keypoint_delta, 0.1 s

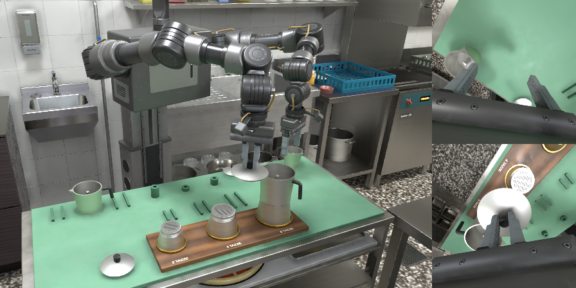R 106 484 938, 0 100 0, -97 -1 23, 17. L 291 594 1292, 0 100 1, -59 0 -81, 91. Base. Camera 727, 1 41 91, 100 -3 0

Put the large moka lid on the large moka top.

R499499500492501501508501497 L500499501 B500500554
